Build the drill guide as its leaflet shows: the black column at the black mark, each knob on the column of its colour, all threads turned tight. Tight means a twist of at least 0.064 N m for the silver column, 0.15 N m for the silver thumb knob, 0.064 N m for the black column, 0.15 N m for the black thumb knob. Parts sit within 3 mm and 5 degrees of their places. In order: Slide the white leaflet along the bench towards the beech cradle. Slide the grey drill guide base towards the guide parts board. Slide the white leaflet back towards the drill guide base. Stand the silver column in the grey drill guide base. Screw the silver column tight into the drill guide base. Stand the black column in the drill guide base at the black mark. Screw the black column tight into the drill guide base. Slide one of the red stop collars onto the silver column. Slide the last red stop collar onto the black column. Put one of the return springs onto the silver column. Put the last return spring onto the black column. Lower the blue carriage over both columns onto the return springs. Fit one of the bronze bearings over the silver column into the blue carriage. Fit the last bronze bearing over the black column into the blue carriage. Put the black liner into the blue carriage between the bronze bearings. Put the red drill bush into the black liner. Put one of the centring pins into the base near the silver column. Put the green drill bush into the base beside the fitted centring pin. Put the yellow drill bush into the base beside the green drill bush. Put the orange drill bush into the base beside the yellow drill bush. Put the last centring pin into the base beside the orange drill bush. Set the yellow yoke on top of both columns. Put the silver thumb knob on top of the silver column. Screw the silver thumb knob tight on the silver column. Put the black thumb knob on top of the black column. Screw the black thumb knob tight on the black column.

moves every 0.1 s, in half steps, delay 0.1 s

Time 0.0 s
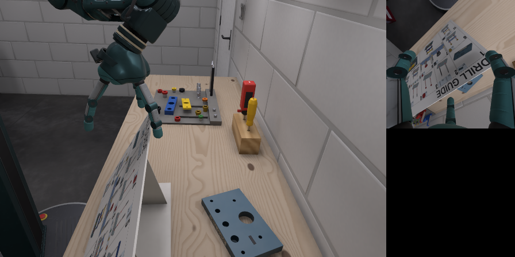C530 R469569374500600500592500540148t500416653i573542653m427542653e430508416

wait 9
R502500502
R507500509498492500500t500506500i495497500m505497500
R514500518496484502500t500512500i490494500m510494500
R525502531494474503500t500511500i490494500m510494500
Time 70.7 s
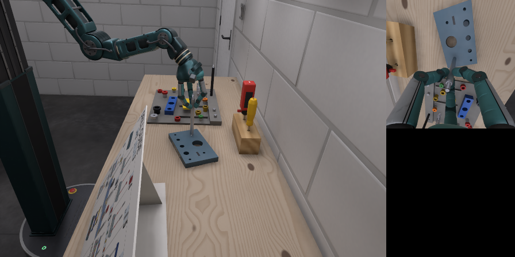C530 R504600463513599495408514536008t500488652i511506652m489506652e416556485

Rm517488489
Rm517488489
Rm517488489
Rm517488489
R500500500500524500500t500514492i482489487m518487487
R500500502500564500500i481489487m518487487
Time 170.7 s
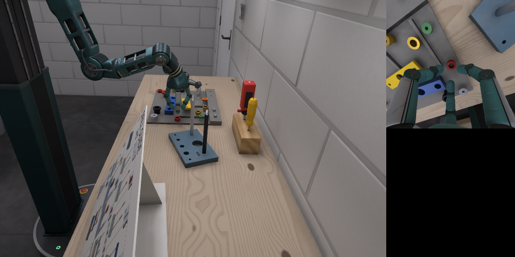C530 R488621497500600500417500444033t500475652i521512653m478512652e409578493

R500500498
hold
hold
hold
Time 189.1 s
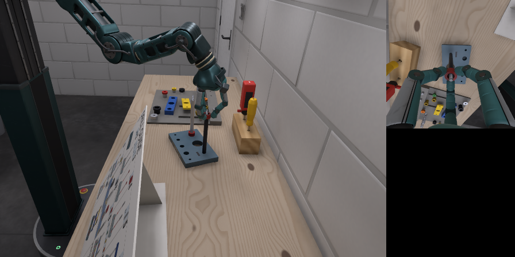C530 R515597434500600500401500511020t500482651i516509652m484509651e441554466

R500558500i491493495
R500558500i491493495
R500548500i491493495
R500538500i491493495
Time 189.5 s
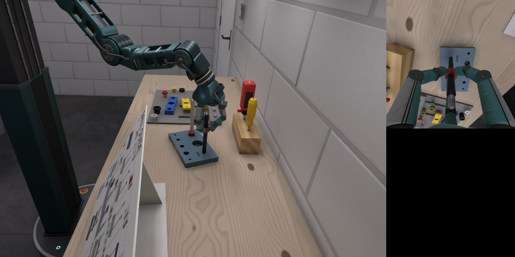C530 R515608434500600500401500511020t500482651i516509652m484509651e440555466

R500520500i491493495
Ri491493495
Ri491493495
Ri491493495
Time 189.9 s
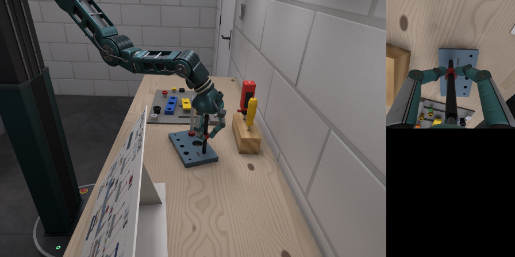C530 R515613434500600500401500511020t500482651i516509652m484509651e439555466

Rt500505498i493495497m507496497
Rt500502499i498498499m502499499
Rt500499500i501500500m499500500
Rt500499500i501501500m499501500
Rt500498500i501501500m499501500
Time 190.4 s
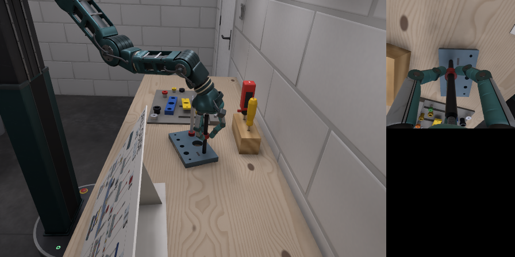C530 R515613434500600500401500511023t500481652i517510652m482510652e439555467

Rt500498500i502501500m498501500
Rt500498500
Rt500498500i502501500
Rt500498500i502501500m499501500
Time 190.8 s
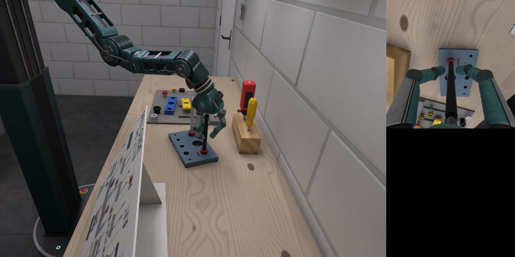C530 R515613434500600500401500511028t500478652i519511652m481511652e439555467

Rt500498500i502501500m498501500
R500498500i502501500
R500484500
R500462500t500499501
R500432500
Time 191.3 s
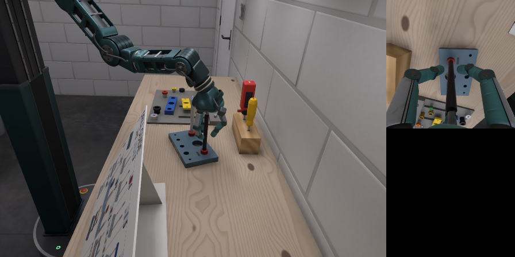C530 R515611434500600500401500511032t500476652i521512652m479512652e439555466

R500408502
R500396502
R500400500
R500422500
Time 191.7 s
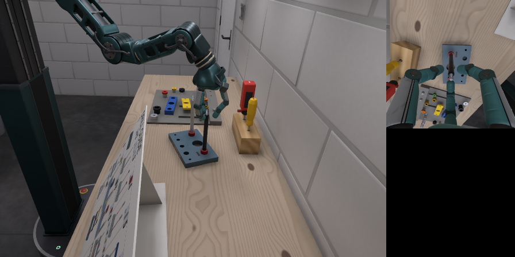C530 R516588434501600500401501511033t500475653i521512652m479512652e442552465

R498452500500498502500
R495476505495490503500
R492494508487478507500
R485506516478462511500
